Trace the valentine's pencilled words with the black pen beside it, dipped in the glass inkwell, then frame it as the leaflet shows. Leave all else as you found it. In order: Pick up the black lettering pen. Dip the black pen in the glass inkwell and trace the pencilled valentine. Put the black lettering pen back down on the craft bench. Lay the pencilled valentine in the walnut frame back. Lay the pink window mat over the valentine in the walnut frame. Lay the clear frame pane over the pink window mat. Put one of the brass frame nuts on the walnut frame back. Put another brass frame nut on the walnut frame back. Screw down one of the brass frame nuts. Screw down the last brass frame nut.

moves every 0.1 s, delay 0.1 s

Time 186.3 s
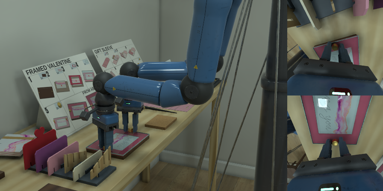C516 R488639596500600500400500503027e566573613 L469639554500600500424500565026e541575519

R500499500500445500500 L500500500501445500500
R500500500500445500500 L500500500501444500500
R500500500500445500500 L500499500500444500500
R501500500500445500500 L500499500500445500500
R501500500500444500500 L500500500500445500500
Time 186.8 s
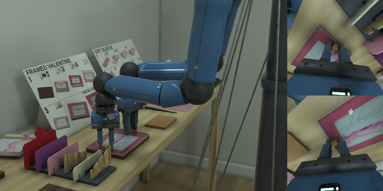C516 R488639596500600500447500415027e566574613 L469639554499600500406499467026e541575519

R500500500500444500500 L500500500500445499500
R500500500500445500500 L500499500501445500500
R500499500501445500500 L500500500500445500500
R500499500501445500500 L501500500500445500500
R500500500500445500500 L500499500500445500500
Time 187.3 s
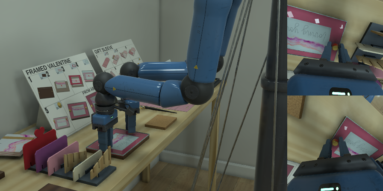C516 R488639596500600500547501412027e566574613 L468639554500600500481500402026e541575519

R500500500500445500500 L501500499501445500500
R500500500500445500500 L500500500501445500500
R500500500500445500500 L500500500500445500500
R500500500500445500500 L500500500500445500500
R500500500501445500500 L500500500500445500500
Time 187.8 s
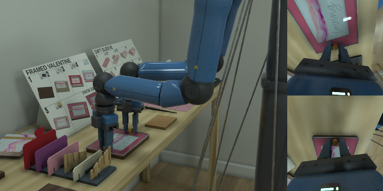C516 R488639596500600500600500496027e566574613 L469639554500600500575500434026e541575519

R500499500501445500500 L500499500500445500500
R500499500500445500500 L500499500500445500500
R500500500500445500500 L500500500500444500500
R501500500500448500500 L500500500500448500500
R501500500500468500500 L500500500500468500500
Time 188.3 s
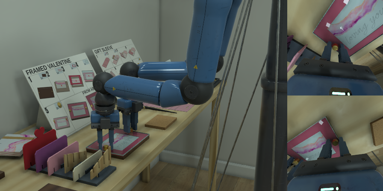C516 R488639596500600500554500584027e566574613 L469639554500600500595500532026e540575519

R500500500500489500500
hold
R500499500500500500493 L501500500500500500493
hold
hold
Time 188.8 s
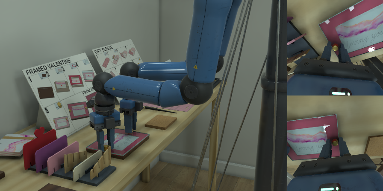C516 R488639596500600500537500593027e566574613 L469639554500600500587500549026e540575519

L500499500
R500500500500500500493
L500500500500500500493
R500500500500500500493 L500500500
hold
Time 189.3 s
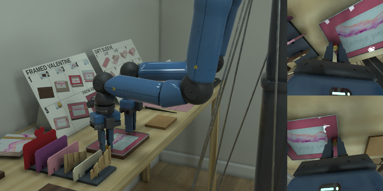C516 R488639596500600500537500593017e566574613 L469639554500600500587500549017e540575519

R500500500500504500493 L500500500500504500500
R500500500500523500500 L500500500500523500493
R500500500500544500500 L500500500500544500500
R500500500500553500500 L500500500500553500500
R500500500500555500500 L500500500500555500500
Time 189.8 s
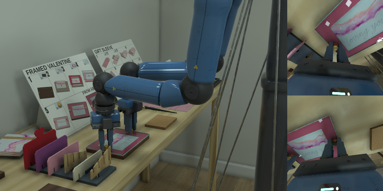C516 R488639596500600500573500568017e566574613 L469639554500600500600500507017e541575519

R500500500500556500500 L500500500500555500500
R500500500500555500500 L500500500500555500500
R500500500500555500500 L500500500500555500500
R500500500500555500500 L500500500500555500500
R500500500500555501500 L500500500500555500500
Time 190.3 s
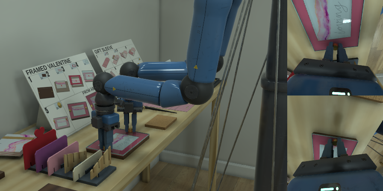C516 R488639596500600500596500471017e566573613 L469639554500600500556500417017e541575519

R500500500500555501500 L500500500500556500500
R500500500500555500500 L500500500500556500500
R500500500500555500500 L500500500500555500500
R500500500500556500500 L500500500500555500500
R500500500500556500500 L500500500500555500500
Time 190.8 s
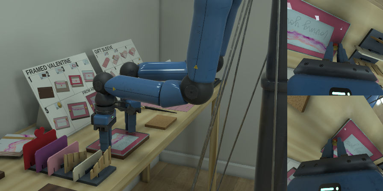C516 R488639596500600501523500403017e566573613 L469639554500600500456500410017e541575519

R500500500500555500500 L500500500500555500500
R500500500500555501500 L500500500500555500500
R500500500500555501500 L500500500500555500500
R500500500500555500500 L500500500500556501500
R500500500499555500500 L500500500500555501500
